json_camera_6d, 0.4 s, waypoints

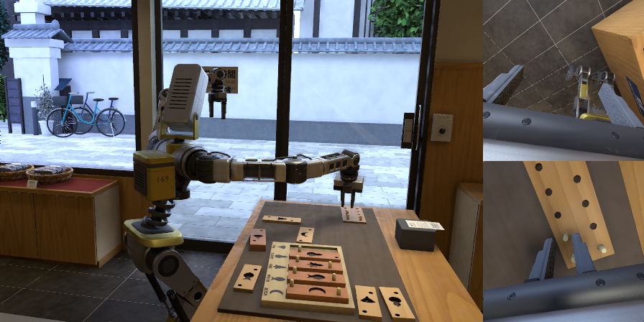R 432 176 1731, 7 89 45, 94 9 -32, 26. L -124 -230 2171, -2 98 19, 55 17 -82, 110. Base. Camera 1403, 2 -98 -19
{"right": {"position": [0.432, 0.176, 1.731], "rotation": [0.323, -0.448, 0.834, 0.944, 0.085, -0.320], "gripper": 0.026}, "left": {"position": [-0.124, -0.230, 2.171], "rotation": [0.833, -0.091, 0.545, 0.553, 0.166, -0.817], "gripper": 0.110}, "base": [0.000, 0.000, 0.000]}

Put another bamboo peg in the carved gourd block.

{"right": {"position": [0.434, 0.206, 1.738], "rotation": [0.322, -0.451, 0.832, 0.943, 0.080, -0.322], "gripper": 0.026}, "left": {"position": [-0.124, -0.230, 2.171], "rotation": [0.833, -0.090, 0.546, 0.553, 0.165, -0.817], "gripper": 0.110}, "base": [0.000, 0.000, 0.000]}
